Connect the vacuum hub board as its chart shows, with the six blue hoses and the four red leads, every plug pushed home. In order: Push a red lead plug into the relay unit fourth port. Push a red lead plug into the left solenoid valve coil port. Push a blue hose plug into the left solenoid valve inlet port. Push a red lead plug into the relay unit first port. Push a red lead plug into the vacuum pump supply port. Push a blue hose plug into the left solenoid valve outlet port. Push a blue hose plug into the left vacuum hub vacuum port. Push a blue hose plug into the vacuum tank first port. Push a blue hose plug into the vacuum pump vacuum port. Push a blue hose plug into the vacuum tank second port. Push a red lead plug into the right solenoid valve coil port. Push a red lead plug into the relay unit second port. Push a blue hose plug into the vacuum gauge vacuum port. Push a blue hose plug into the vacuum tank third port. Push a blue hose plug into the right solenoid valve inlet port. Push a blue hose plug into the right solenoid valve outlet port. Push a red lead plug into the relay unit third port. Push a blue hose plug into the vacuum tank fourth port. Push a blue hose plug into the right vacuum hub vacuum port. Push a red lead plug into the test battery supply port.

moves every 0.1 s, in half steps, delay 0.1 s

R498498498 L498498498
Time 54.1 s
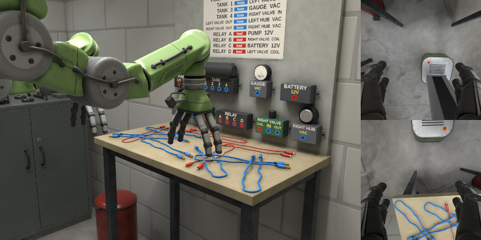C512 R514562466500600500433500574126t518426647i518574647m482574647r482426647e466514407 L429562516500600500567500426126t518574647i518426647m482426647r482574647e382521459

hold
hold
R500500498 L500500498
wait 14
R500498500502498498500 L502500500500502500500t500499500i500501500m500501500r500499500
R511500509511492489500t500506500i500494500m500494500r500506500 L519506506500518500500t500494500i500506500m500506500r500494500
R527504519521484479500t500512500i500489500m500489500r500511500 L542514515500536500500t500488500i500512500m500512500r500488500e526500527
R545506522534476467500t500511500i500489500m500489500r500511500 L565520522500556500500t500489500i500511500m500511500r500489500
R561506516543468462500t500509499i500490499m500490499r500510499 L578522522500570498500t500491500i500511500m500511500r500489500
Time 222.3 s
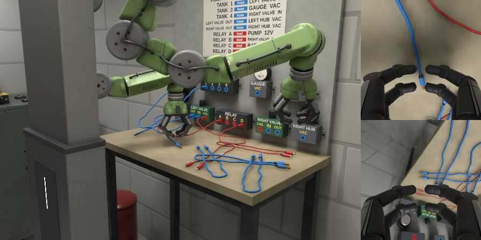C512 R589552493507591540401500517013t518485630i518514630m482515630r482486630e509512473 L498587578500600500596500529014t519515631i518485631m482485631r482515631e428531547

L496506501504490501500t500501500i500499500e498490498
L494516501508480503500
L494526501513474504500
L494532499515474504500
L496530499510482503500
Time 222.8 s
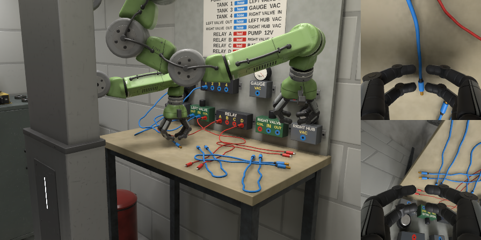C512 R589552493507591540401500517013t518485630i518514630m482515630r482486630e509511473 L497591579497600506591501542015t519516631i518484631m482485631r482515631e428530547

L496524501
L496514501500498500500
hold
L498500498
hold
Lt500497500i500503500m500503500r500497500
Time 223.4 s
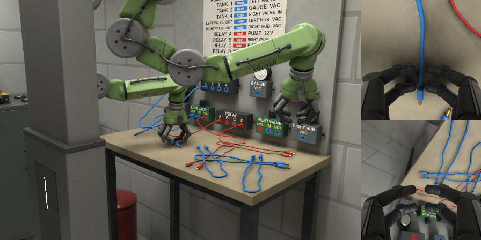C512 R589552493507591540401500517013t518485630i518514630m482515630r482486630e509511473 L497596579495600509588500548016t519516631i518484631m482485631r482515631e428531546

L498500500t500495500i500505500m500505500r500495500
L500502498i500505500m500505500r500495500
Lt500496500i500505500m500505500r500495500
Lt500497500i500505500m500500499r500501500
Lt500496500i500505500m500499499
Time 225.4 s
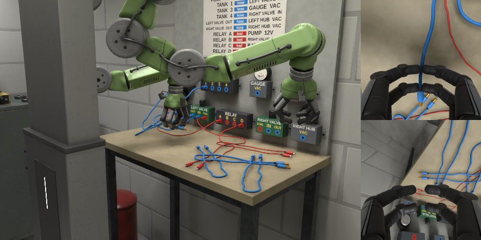C512 R589552493507591540401500517013t518485630i518514630m482515630r482486630e509511473 L498578582497600506564497577000t519508630i518492631m482491630r482509629e429526547

L506436527503420490500t500484489i500524482m500521485r500479485
L510432527505420489500t500484488i500525481m500522484r500478484
L510432527505420491500
L512432527505420491500r500479485
L514434526507418493500
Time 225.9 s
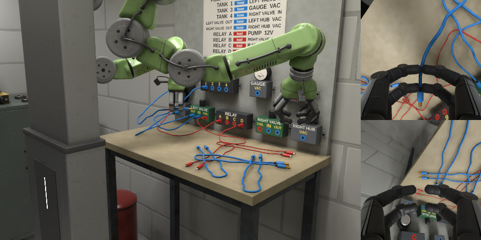C512 R589552493507591540401500517013t518485630i518514630m482515630r482486630e509511473 L500561589501600509497492600000t519508630i518492631m482491629r482508629e432518549

L515440524509418495500
L522446525509422495500e536466515
L542454543508434497500
L565464564506448497500
L578480574502470500500
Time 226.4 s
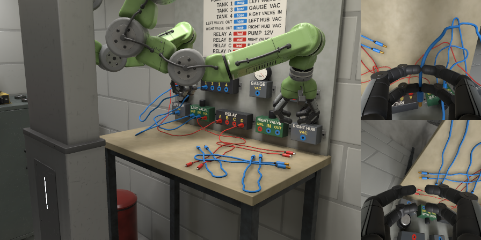C512 R588551493507591540401500517013t518485630i518514630m482515630r482486630e509511473 L508547598497599515437486576000t519508630i518492631m482491629r482508629e441508554

L580494574
L567504566
L549508550
L524506525
L505502507
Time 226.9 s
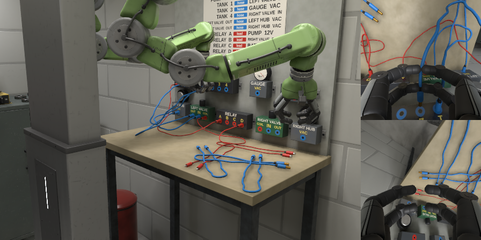C512 R589552493507591540401500517013t518485630i518514630m482515630r482486630e509511473 L525547615494599514430486570000t519508630i518492631m482491629r482508629e461501567

Lt500485490i500523484m500520487r500481487
L498498498502500498500t500489493i500518488m500515491r500486491
L498500500t500492496i500513493m500510495r500491495
hold
Li500513492
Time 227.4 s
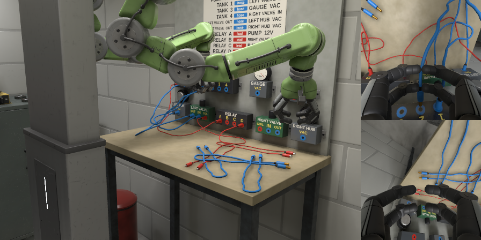C512 R589552493507591540401500517013t518485630i518514630m482515630r482486630e509511473 L525547615496599516430486570000t519508631i518492631m482490630r482509630e462501567

Lm500511494r500490494
hold
hold
hold
L505498507
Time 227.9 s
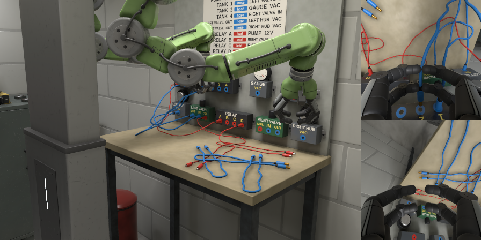C512 R589552493507591540401500517013t518485630i518514630m482515630r482486630e509511473 L525547615496599516430486570000t519508631i518492631m482490630r482509630e462502567

L512498515500502500500
L514496516
L512498513
L505498507500500498500
L501496504
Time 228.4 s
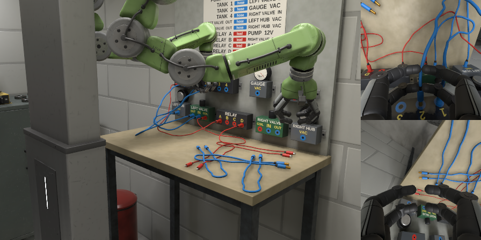C512 R589552493507591540401500517013t518485630i518514630m482515630r482486630e509511473 L528547618495599515431486571000t519508631i518492631m482490630r482509630e465500570

L501492504501500496500
L503492506505500495500
Lt500490493i500515489m500513492r500487492
L503496504502500498500t500488492i500518488m500516490r500485490
Lt500487491i500520486m500518488r500483488
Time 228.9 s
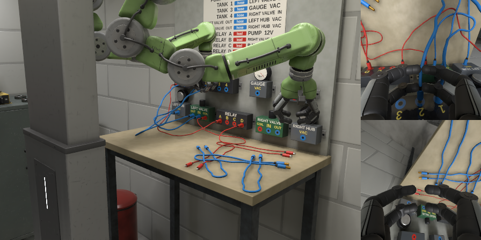C512 R588551493507591540401500517013t518485630i518514630m482515630r482486630e509511473 L528547619498598517431486571000t519508631i518492631m482490630r482509630e465501570

Lt500485490i500522484m500520486r500480486
Lt500483488i500525480m500523483r500478483
L505492507503500496500
L510490511505500493500
L512490513
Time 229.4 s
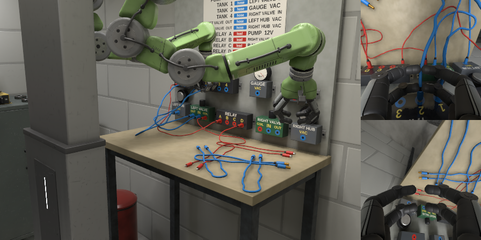C512 R589552493507591540401500517013t518485630i518514630m482515630r482486630e509511473 L529546620499598518431486571000t519508630i518492631m482491630r482509630e465501570

L514488514
L518488518
L525486521
L525488523r500478483
L525484523
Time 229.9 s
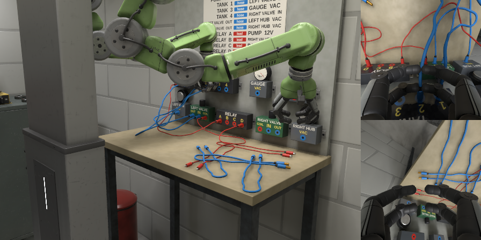C512 R588551492507591540401500517013t518485630i518514630m482515630r482486630e509511473 L530547621499598519431486571000t519508630i518492631m482491630r482509630e467500571

L521486519
L511488511
L503492504
L496494499
L496494497
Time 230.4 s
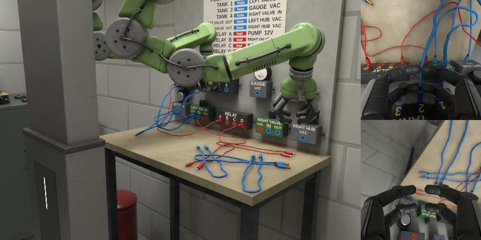C512 R589551493507591540401500517013t518485630i518514630m482515630r482486630e509511473 L530547621500598519431486571000t519508630i518492631m482490630r482509630e466501571

hold
hold
R504520518498516500500 Li500525481r500478483
R515544540494534503500 L498492498t500489491i500518486m500517488r500484488
R521566564491554505500 Lt500499497i500504495m500505496r500496496
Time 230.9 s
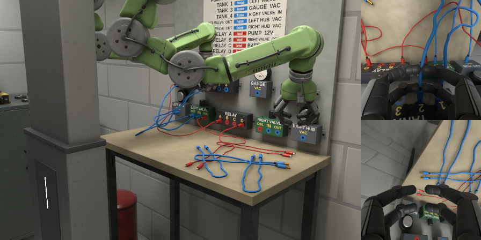C512 R590555496509592538403499524013t518485630i518514630m482515630r482486630e509512473 L530546621500598519430487571000t519508630i518492631m482491630r482509630e465501570

R520574578489568508500 L495486495t500506500i500494499m500496500r500505500
R515572585489576510500 L486470488t500507501i500492500m500494500r500506500
R509562584489580510500 L473456479t500506502i500492501r500506501
R498550579490580513500e508512517 L443460479500506498500t500502501i500496501e459508483
R492538576492580515500e529502535 L416476489500514498500i500499500m500499500r500501500
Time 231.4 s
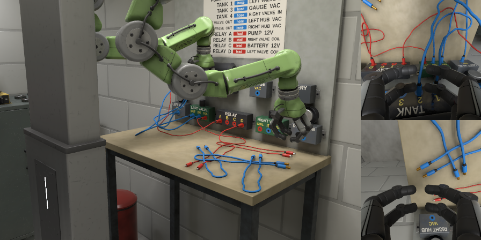C512 R594572515519596519435498576013t518485630i518514630m482515630r482486630e508521479 L527540618501598520431487571015t519516631i518485630m482485630r482515631e463500568

R490528574496580517500 L400502519499520496500i500501500
R487522572498580518500 L398520552499524494500
R491522572501580520500 L398528570497526494500
R495520571504580518500 L401526572497522494500
R503520568506580515500 L400522570499520492500
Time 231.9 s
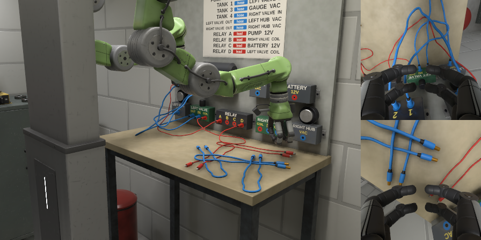C512 R591580533511599505501495600013t518485630i518515630m482515630r482486630e517521489 L502542627510598518445491583014t519515631i518485630m482485631r482515630e446508565

R506520562508576513500 L400518566499518492500
R506522548507562509500 L400516566499518494500
R504526532505544505500 L400518566499516494500
R502518516504522501500 L400518568499516494500
R499506504502508500500 L400518568499518494500
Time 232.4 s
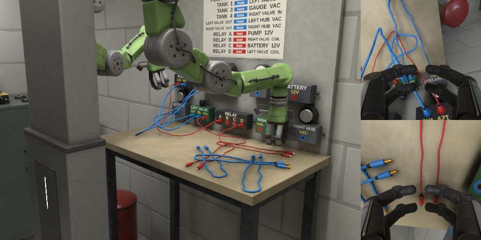C512 R592587546504600505553494585013t518485630i518515630m482515630r482486630e526520498 L477547644520597514458495591014t519515631i518485630m482485631r482515630e435513569

R498498498 L400518570499518494500
L402520567497518492500
L408532565497524494500
L419544557499530496500
L449552539500532498500
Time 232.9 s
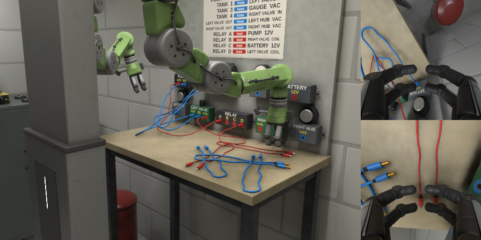C512 R592587547504600505554493584013t518485630i518515630m482515630r482486630e527520499 L452554661528596506477500597014t519515631i518485630m482485631r482515630e427513581

L476550517502528498500
L494532503502518500500
hold
L501498496
hold
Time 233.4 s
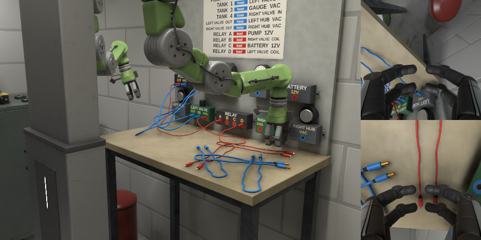C512 R592587547504600505554493584013t518485630i518515630m482515630r482486630e527520499 L447563665530595502493501600014t519515631i518485630m482485631r482515630e424515587

hold
hold
hold
L502500498
hold
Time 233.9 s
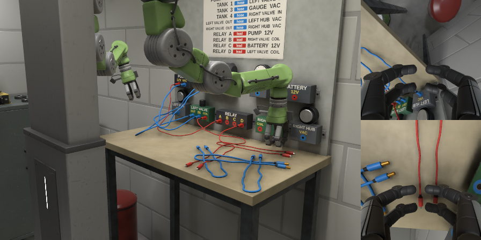C512 R592587547504600505554493584013t518485630i518515630m482515630r482486630e527520499 L447563665530595502493500600014t519515631i518485630m482485631r482515630e424515587

hold
hold
R502524498502500502500t500499500i500501500m500501500r500499500
R504546497
R503552496
R502540498
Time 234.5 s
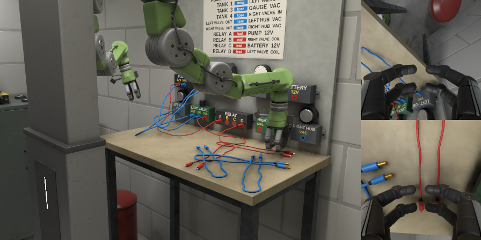C512 R593592547503600506554493584015t518484630i518515630m482515630r482485630e528521499 L447563665530595502493500600014t519515631i518485630m482485631r482515630e424515587

R500522498
hold
hold
Rr500499501
Rt500500501m500501501
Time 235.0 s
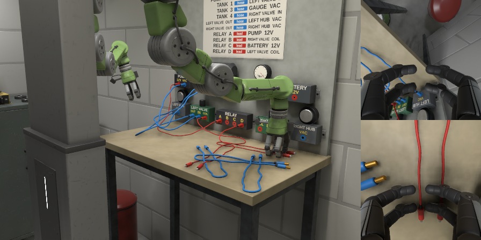C512 R593597547504600506554493584015t518484630i518515630m482515630r482485630e528522499 L447563665530595502493500600014t519515631i518485630m482485631r482515630e424515587

hold
hold
hold
R499504496t500503500i500498500m500497500r500502501
R499506496t500505500i500495500m500495500r500504500
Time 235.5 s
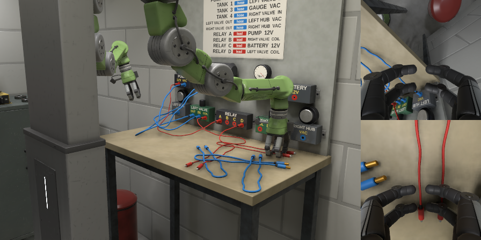C512 R593597547504600506554493584015t518484630i518515630m482516631r482485630e528522499 L447563665530595502493500600014t519515631i518485630m482485631r482515630e424515587

Rm500495500r500505500
Rt500503500i500495500m500495500r500505500
Rt500503500i500495500m500495500r500504500
R500506498500500500500i500495500m500495500r500504501
Rt500503501i500495500m500501500r500499501
